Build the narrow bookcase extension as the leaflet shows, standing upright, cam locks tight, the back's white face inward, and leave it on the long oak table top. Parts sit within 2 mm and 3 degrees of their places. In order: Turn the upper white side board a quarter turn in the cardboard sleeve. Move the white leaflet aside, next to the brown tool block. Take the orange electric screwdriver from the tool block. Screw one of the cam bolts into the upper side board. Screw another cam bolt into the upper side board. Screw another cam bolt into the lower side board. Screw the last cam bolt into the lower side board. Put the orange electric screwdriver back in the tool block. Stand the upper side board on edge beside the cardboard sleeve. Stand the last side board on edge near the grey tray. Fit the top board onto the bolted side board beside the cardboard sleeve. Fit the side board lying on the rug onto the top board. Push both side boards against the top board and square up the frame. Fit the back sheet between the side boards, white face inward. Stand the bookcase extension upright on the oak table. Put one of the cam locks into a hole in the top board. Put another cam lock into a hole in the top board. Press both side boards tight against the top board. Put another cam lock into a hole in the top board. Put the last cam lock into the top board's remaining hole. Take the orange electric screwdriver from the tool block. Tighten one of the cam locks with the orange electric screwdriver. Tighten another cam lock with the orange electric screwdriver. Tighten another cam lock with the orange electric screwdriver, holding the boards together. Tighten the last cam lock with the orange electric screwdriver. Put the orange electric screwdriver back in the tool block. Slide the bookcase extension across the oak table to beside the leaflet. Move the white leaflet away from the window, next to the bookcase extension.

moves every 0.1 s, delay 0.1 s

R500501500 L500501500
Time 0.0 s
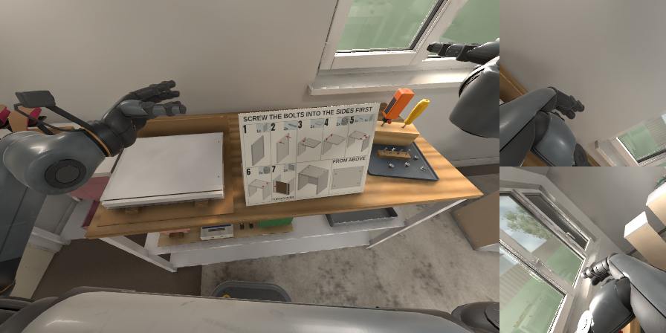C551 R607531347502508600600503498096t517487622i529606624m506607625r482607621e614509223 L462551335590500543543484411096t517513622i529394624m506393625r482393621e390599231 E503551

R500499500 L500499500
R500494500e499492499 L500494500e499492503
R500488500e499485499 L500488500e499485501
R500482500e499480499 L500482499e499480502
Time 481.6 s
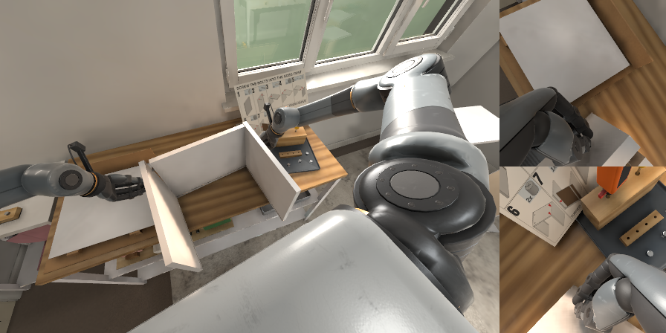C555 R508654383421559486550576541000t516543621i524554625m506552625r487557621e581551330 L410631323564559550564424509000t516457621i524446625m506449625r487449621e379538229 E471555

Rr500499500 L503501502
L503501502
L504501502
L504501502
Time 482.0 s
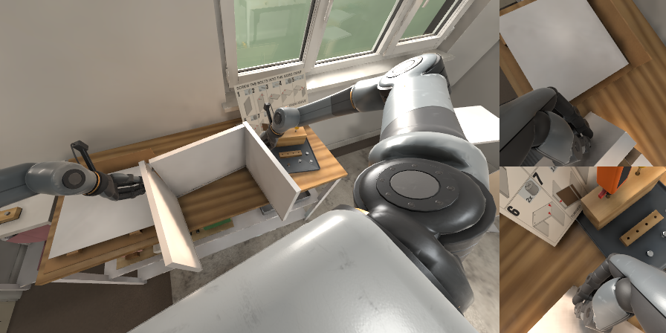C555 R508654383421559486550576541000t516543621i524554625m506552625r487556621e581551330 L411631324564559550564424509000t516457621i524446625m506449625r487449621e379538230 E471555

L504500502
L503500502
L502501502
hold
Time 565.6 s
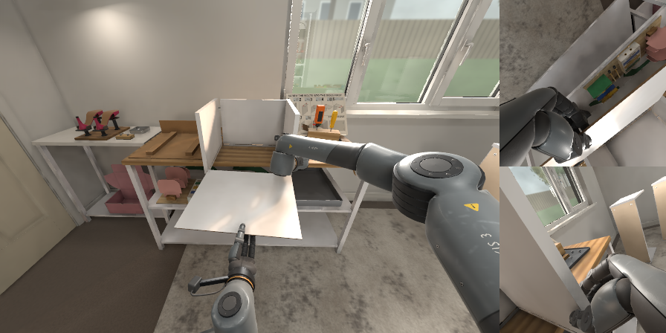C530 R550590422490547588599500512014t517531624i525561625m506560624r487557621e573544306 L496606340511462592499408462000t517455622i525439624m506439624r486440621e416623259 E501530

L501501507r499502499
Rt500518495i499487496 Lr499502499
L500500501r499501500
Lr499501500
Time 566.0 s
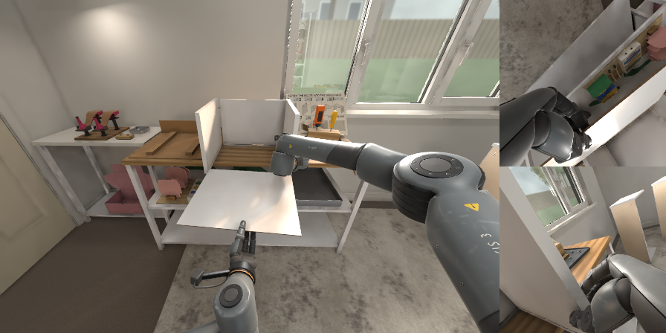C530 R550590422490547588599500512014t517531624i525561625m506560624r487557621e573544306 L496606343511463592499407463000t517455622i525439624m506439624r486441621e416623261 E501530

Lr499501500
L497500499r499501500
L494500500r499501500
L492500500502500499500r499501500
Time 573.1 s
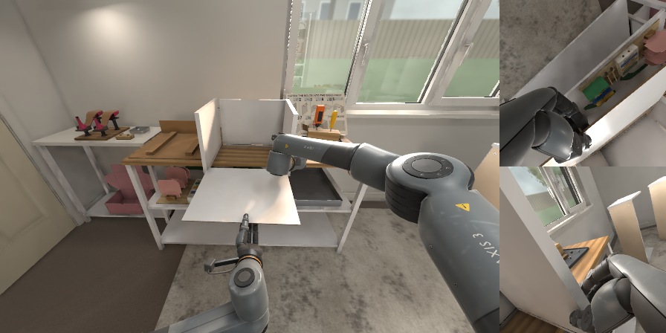C530 R548590422492547588600500510014t517531624i525561625m506561624r486558621e570545306 L498607352505464593502407464000t517455622i525439624m506439624r486440621e423623266 E501530

L501499525493500500500r499502499
L502499527492500500500r499502500
L502499528492501501500r499501500
L502499528492501501500r499501500
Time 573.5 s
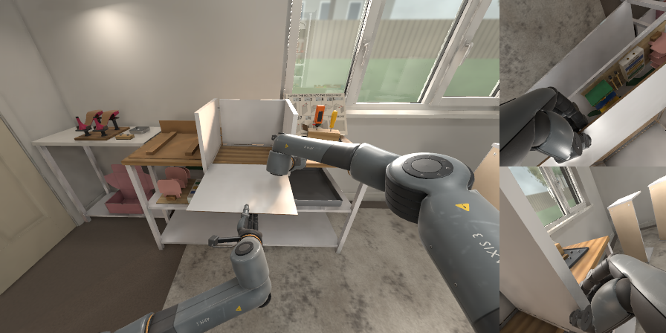C530 R548590422491547588600500510014t517531624i525561625m506561624r486558621e570545306 L499607364505474597503403474000t517454621i525440624m506439624r486441621e427621272 E501530

R499501499 L501499528491500501500r499502499
L501499528491500501500r499502499
L502499528492500501500t505473484r499502499
L502500528494500500500r499502499
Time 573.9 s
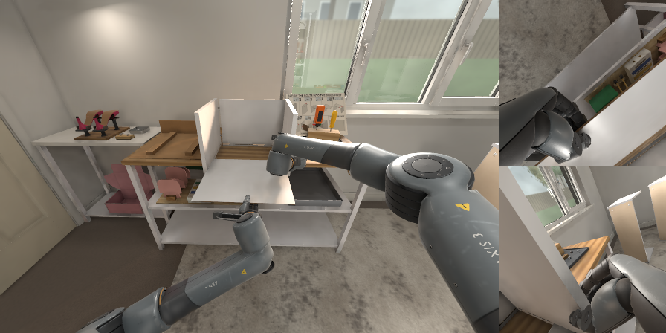C530 R548590422491547588600500510014t517531624i525561625m506561624r486558621e570545306 L499607376506488599504401487000t517453621i525439624m506439624r486440621e432617280 E501530

L502500528495500500500r499502499
L501500528496500501500r499502499
L501499527t505474485r499502500
Rt502517494m500498500r500496498 L501500523499500500500r499501500
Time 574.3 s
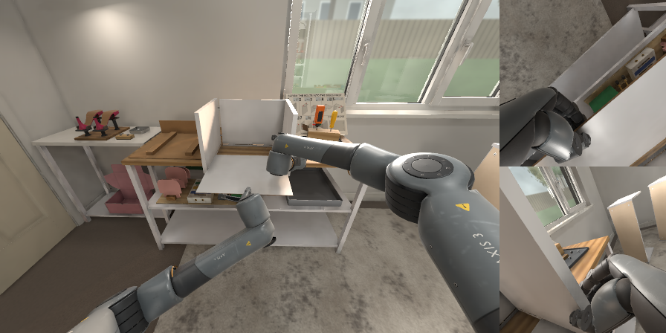C530 R548590422492547588600500510014t517531624i525561625m506561624r486558621e570545306 L500607389505495600504400495000t517453621i525439624m506439624r486440620e437612287 E501530

L501500518499501500500r499502500
L501500511r499503499
L500500504500500500500r499503499
Lr499503499
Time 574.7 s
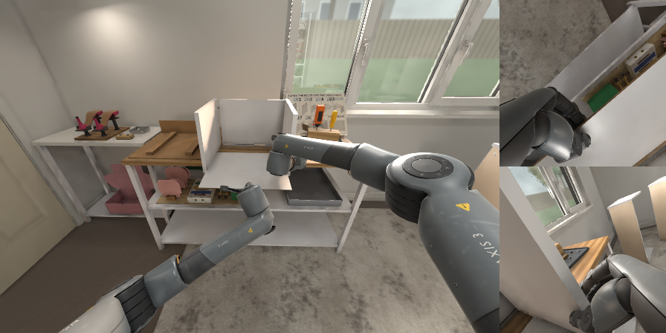C530 R548590422492547588600500510014t517531624i525561625m506561625r486557621e570545306 L501607395506496600504400496000t517453621i525439624m506439624r486440621e440608291 E501530

L500501499r499503499
L500501499500500500500r499502499
Lr499502499
Rt501511497i499491497m500499500r500498499 Lr499502499
Rt500503499i500498499r500499500 L500500500r499502499
Rt500499500i500501500m500501500r500501500 Lr499502499
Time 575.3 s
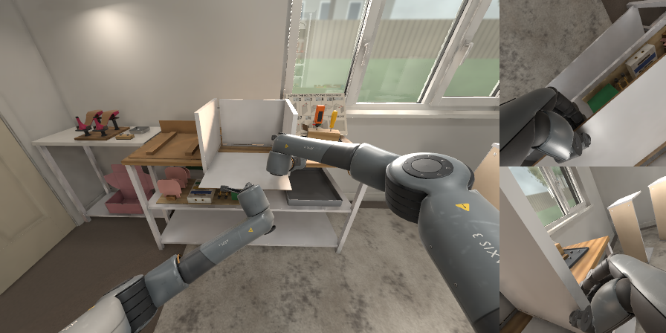C530 R548590422492547588600500510014t517531624i525561625m506561625r486558621e570545306 L501607395505496600504400496000t517453621i525439624m506439624r486440621e440608291 E501530

Rt500499500i500501500m500502500r500501500 Lr499502499
Rt500498500i500502500m500502500r500502500 Lr499502499
Rt500497500i500502500m500503500r500503500 Lr499502500
Rt500494500i501507500m500507500r499508500 Lr499501500
Rt500489500i501513499m500511499r499514500 Lm500506497r499502500
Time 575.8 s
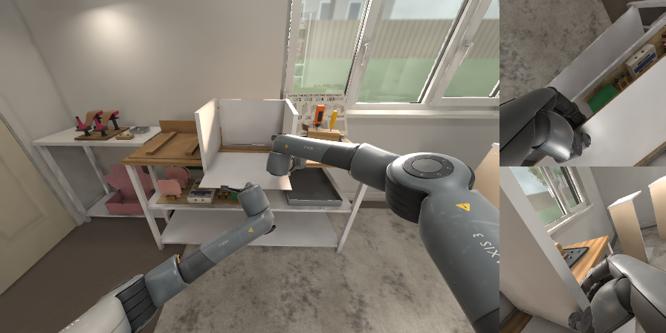C530 R548590422491547588599500510021t518527624i525566626m506564625r486561621e571545306 L501607395505496600504400496000t517453621i525439624m506439624r486440621e440608292 E501530

R500500500t499486500i502518498m500515499r499516500 Lr499502499
Rt499490500i501511499r499513500 Lr499502499
Ri500504500 Lm500506498r499502499
Lt505475486r499502499
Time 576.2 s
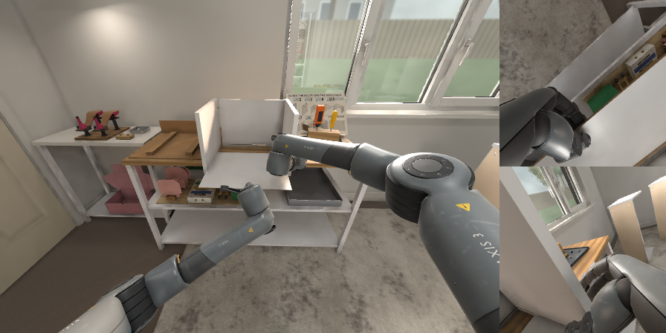C530 R548590422491547588599500510049t517515624i527582624m506579624r485578621e571545306 L501607395505496600504400496000t517453621i525439624m506439624r486440620e440608292 E501530

Lr499502500
Ri500499500r500501500 Lr499502500
Lr499502500
Lr499502499
Lr499503499
Lr499503499
R500500497 Lr499502499
R500498490 Lr499502499
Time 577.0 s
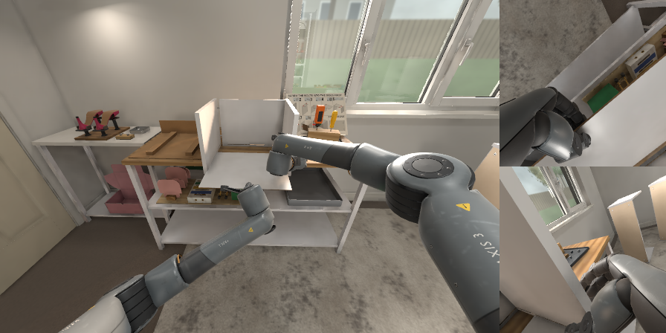C530 R548590422491547588599500510050t517514624i527580625m506580624r484580621e571545306 L501607395505496600504400496000t517453621i525439624m506439624r486440621e440608292 E501530

R499495483 Lr499502499
R499493478 Lr499502499
R499493476 Lr499502500
R501492474499498500500 Lr499501500
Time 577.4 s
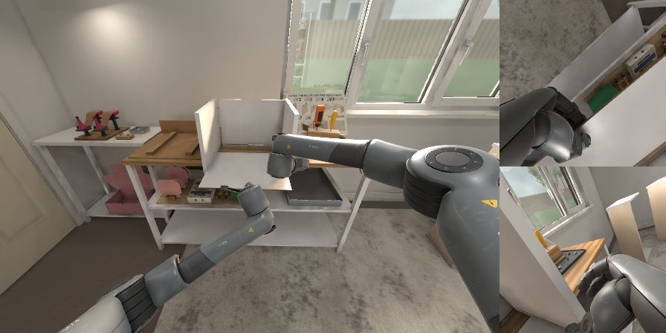C530 R548587414491546588599500510050t517514624i527580625m506580624r484580621e575541304 L501607395505496600504400496000t517453621i525439624m506439624r486440620e440608292 E501530

R504492472498496499500 Lr499502500
R510491469496492498500 Li499519492m500506497r499502499
R514491467494488498500 Lr499502499
R516490467493486497500 Lr499502499
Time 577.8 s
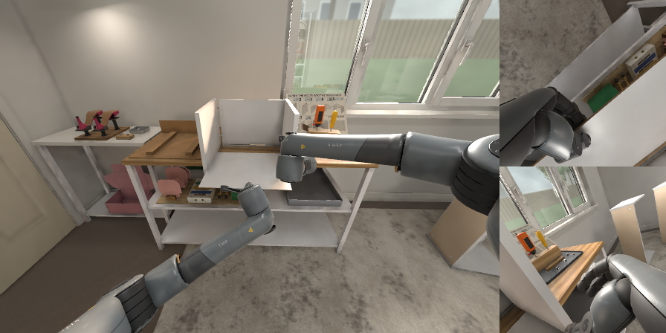C530 R550583401484550585598499519050t517514624i527580625m506580624r484580621e587534298 L501607395505496600504400496000t517453621i525439624m506439624r486440621e440608291 E501530

R517491468493485497500e539482463 Lr499502499
R516492468493484497500 Lr499502499
R516492468493485497500 Lr499502500
R516492468493485497500 Lr499501500
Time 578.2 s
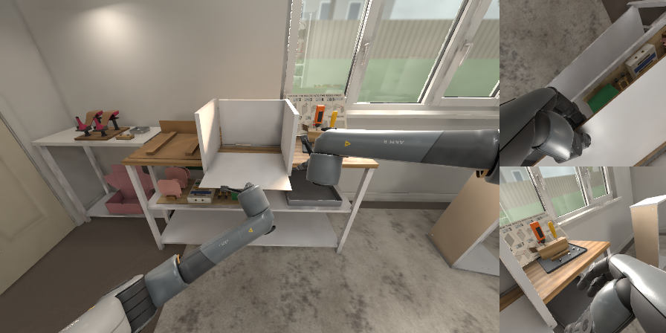C530 R556580387469560574591498541050t517514624i527580625m506580624r484580621e604527283 L501607395505496600504400496000t517453621i525439624m506439624r486440620e440608292 E501530

R515492470493485498500 Lr499502500
R514493473494487498500 Lr499502499
R512494477495489498500 Lr499502499
R509496483496491498500 Lr499502499
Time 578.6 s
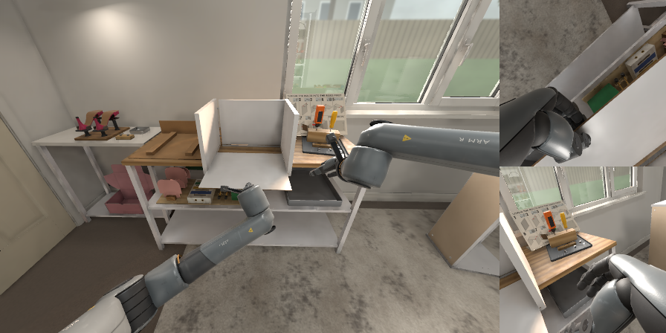C530 R562576374457567561581499559050t517514624i527580625m506580624r484580621e616527265 L501607395505496600504400496000t517453621i525439624m506439624r486440621e440608292 E501530

R506498489497494499500 Lr499502499
R502499495 Lr499502499
Lr499502500
Lr499501500
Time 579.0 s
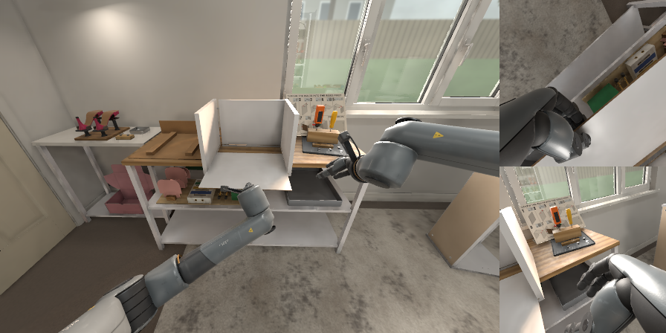C530 R564575370454569555577500564050t517514624i527580625m506580624r484580621e620528258 L501607395505496600504400496000t517453621i525439624m506439624r486440620e440608292 E501530

Lr499501500
L501500501r499502499
L501501504t505476487r499502499
L502501507r499502499
L502501510501499500500r499502499
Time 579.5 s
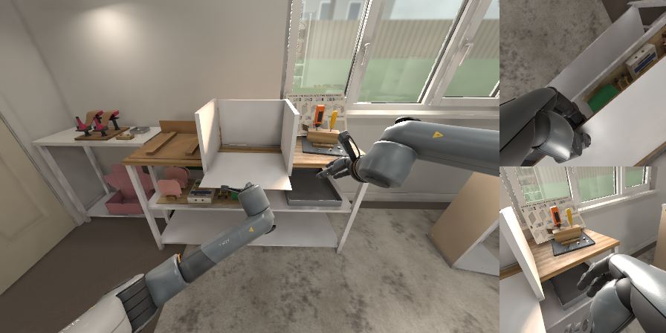C530 R564575370454570555577500564050t517514624i527580625m506580624r484580621e620528258 L501607396505496600504400496000t518453621i525439624m506439624r486440620e441608292 E501530

L502501513t505475487r499502500
L502501517500500500500r499501500
L501501520499500500500t505475486r499501500
L501501521r499502499
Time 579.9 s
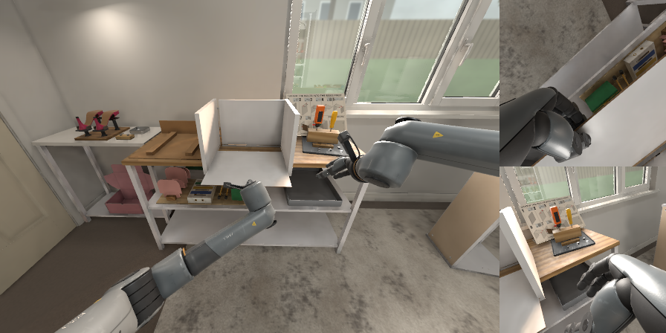C530 R564575370454570555577500564050t517514624i527580625m506580624r484580621e620528258 L502608402504496600504400496000t518453621i525439624m506439624r486440621e444605295 E501530

L501501522499500500500r499502499
L501501522r499502499
L501501521499500500500r499502500e508480513
L500501521r499502500
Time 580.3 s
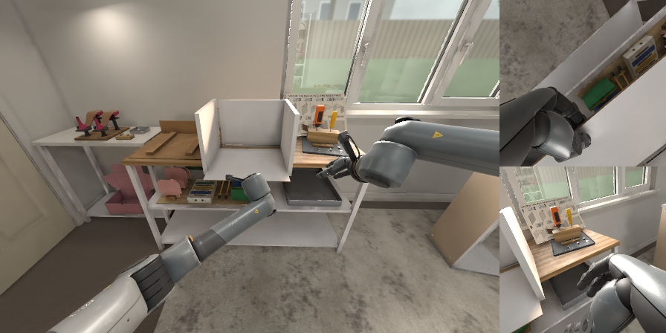C530 R564575370454570555577500564050t517514624i527580625m506580624r484580621e620528258 L502608412504498600504400497000t518453621i525439624m506439624r486440620e449599299 E501530

L499501522499500500500r499502499
L501501519r499502499
L501501514499500500500r499502499
L500501507r499502500
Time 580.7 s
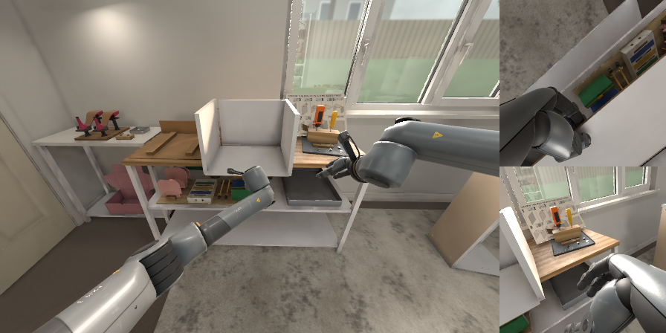C530 R564575370454570555577500564050t517514624i527580625m506580624r484580621e620528258 L502608421504499600504400499000t518453621i525439624m506439624r486440620e454592303 E501530

Lr499502500
Lr499502499
L500501500r499503499
L500501501r499502499
L500501502r499502499
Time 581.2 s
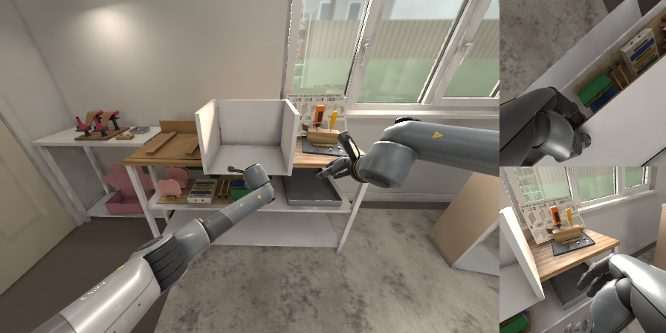C530 R564575370454570555577500564050t517514624i527580625m506580624r484580621e620528258 L502608422503500600504400499000t518453621i525439624m506439624r486440620e456590303 E501530

L500501503r499502499
L500501503r499502499
L500501503499501500500r499501500
L501501503r499501500
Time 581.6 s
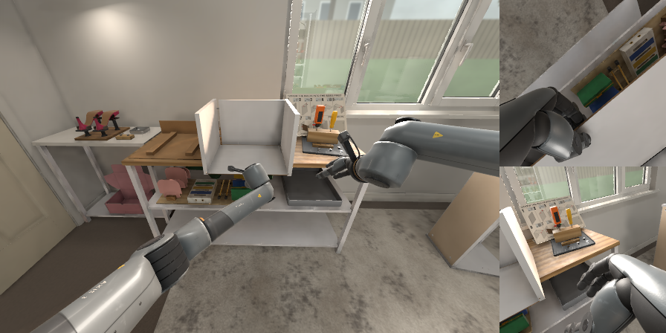C530 R564575370454570555577500564050t517514624i527580625m506580624r484580621e620528258 L502608424503500600504400499000t518453621i525439624m506439624r486440620e457589304 E501530

L500501503r499501500
L500501503r499502499
L500501503r499502499
L500501503r499502499
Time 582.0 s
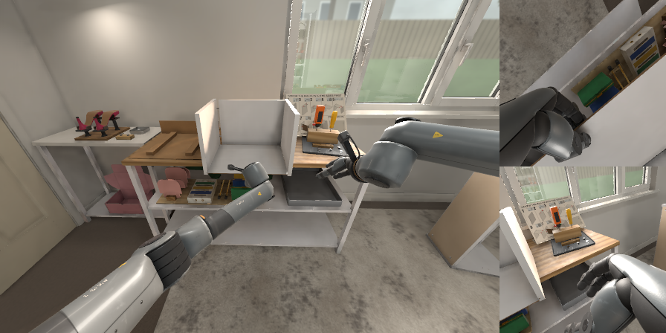C530 R564575370454570555577500564050t517514624i527580625m506580624r484580621e620528258 L503608425504500600504400500000t518453621i525439624m506439624r486439621e458588304 E501530

L500501502t505476487r499501500
L500501502r499501500
L500501503r499501500
L500501503r499502499
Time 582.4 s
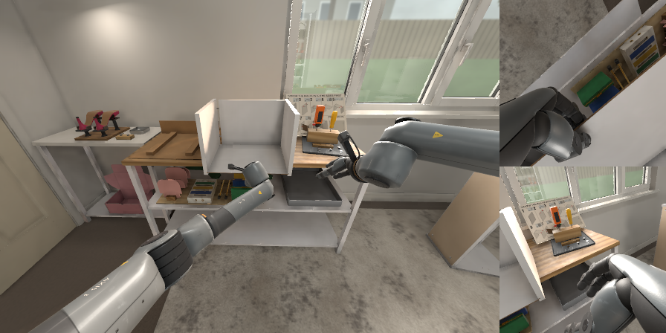C530 R564575370454570555577500564050t517514624i527580625m506580624r484580621e620528258 L503608426504500600504400500000t518453621i525439624m506439624r486439620e459587304 E501530

L500501503r499502499
L500501500r499502499
Li499519492r499501500
Lr498501500
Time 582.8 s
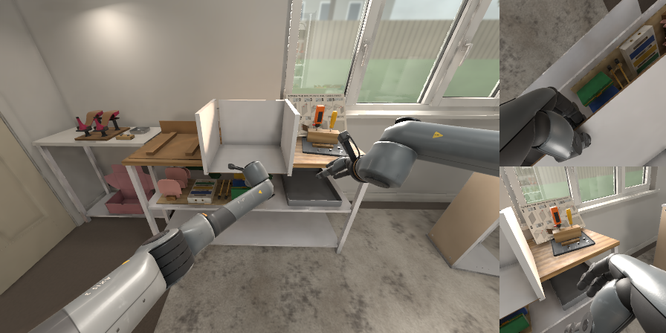C530 R564575370454569555577500564050t517514624i527580625m506580624r484580621e620528258 L503608426504501600504400500000t518453621i525439624m506439624r486440620e459587304 E501530

Lr498501500
Lr499502500
Lr499502500
Lr499502499
Lr499502499
Lt504476487r499502499
L501501500r499501500
L502501500r499501500
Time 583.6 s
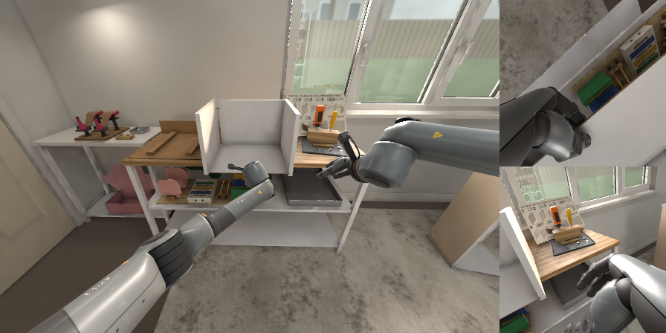C530 R564575370454570555577500564050t517514624i527580625m506580624r484580621e620528258 L503608426504501600504400500000t518453621i525439624m506439624r486440620e459587304 E501530

Lr499502500
Lr499502499
L501501500r499502499
Lr499502499
L501501500r499502500
Lr499502500
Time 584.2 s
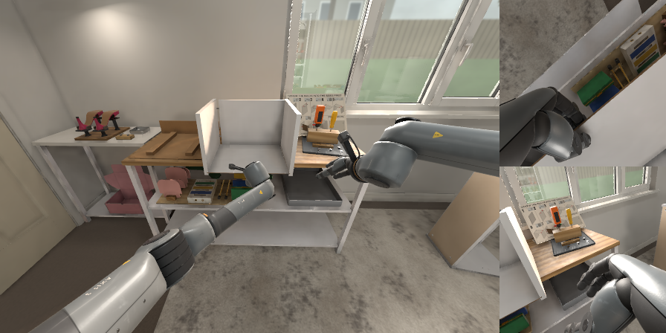C530 R564575370454570555577500564050t517514624i527580625m506580624r484580621e620528258 L503608426504501600504400500000t517453621i525439624m506439624r486440620e460587304 E501530

Lr499502499
Lr499503499
Li499520492r499502499
Lt503485493i499512496m500504499r499501500
Lt500497499i500502499m500501500
Lt500501500i500499500m500499500r500499500
Lt500501500i500499500m500498500r500498500
Lt500502500i500498500r500497500
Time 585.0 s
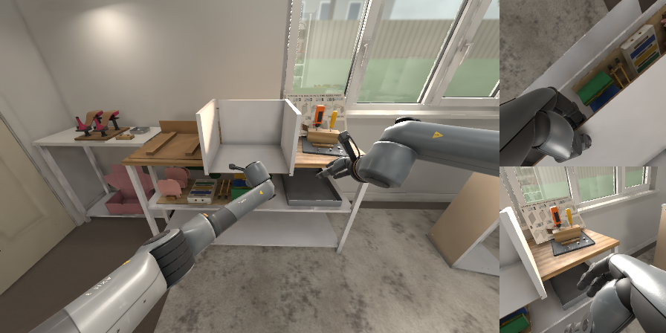C530 R564575370454570555577500564050t517514624i527580625m506580624r484580621e620528258 L503608426504500600504400500000t517455622i525438624m506438624r486439621e460587304 E501530

Lt500502500i500498500m500497500r500497500
Lt500513501i501492500m500493500r499493500
Lt500519501i501490500m500490500r499491500
Li501493500m500493500r499494500
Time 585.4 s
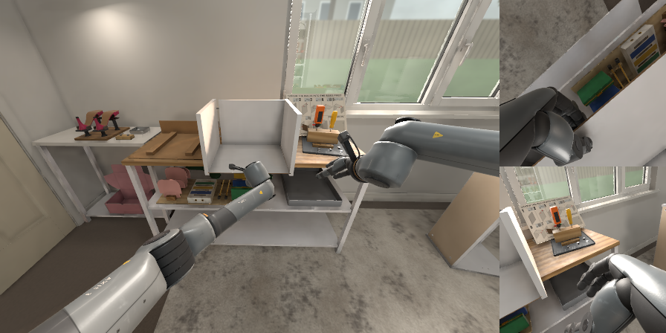C530 R564575370454570555577500564050t517514624i527580625m506580624r484580621e620528258 L503608426504500600504400500012t517462622i525433624m506433624r486434621e460587304 E501530

L500500500i500498500m500498500r500498500
Lt500505500i500502500m500502500
hold
hold
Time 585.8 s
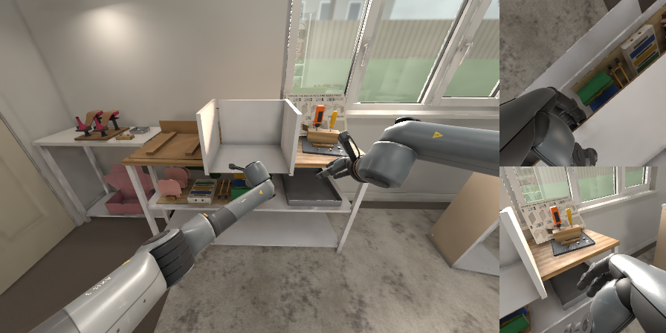C530 R564575370454570555577500564050t517514624i527580625m506580624r484580621e620528258 L503608426504500600504400500029t517475623i526429624m506430624r485430621e460587304 E501530

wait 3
L500501497
L500502489
R500501499499500501500t500499500i500501500m500501500r500501500 L500502479
R500502497498500503500 L499501469
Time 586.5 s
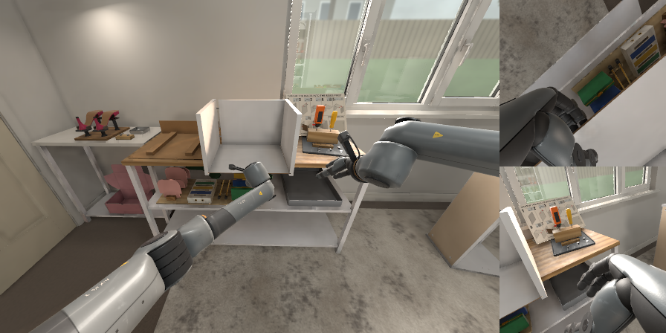C530 R564575370454570555577500564050t517514624i527580625m506580624r484580621e619528258 L503608424504500600504400500029t517476623i526430624m506430624r485430621e457589304 E501530

R500503495496499506500t500496500i500503500m500503500r500503500 L499501461
R499505493493498509500t500497500 L499501456
R499506491491498511500t500496500i500504500m500504500r500504500 L499501456
R500506490490498512500t500496500i500504500m500504500r500504500 L499501459
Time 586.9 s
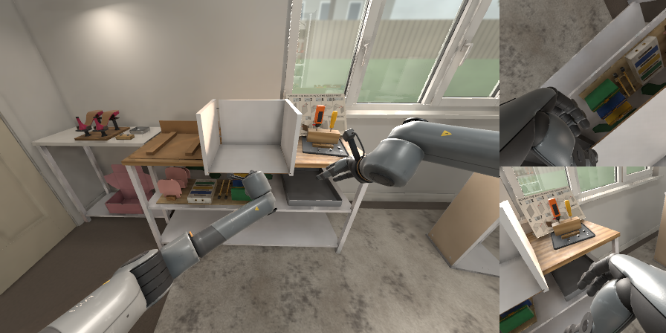C530 R564576368447569550575511565055t516511624i527582625m506583624r484582621e621529256 L503608408505501600504400500029t517476623i526430624m506430624r485430621e446599299 E501530

R500506489489498513500t500496500i500504500m500504500r500504500 L499502465
R500506488489498514500t500495500i500505500m500505500r500505500 L499502475
R499507488489498515500 L498500485501500500500t500506500i501494500m500494500r500494500
R499507489489498515500t500494500i500505500m500505500r500505500 L495496498504502500500
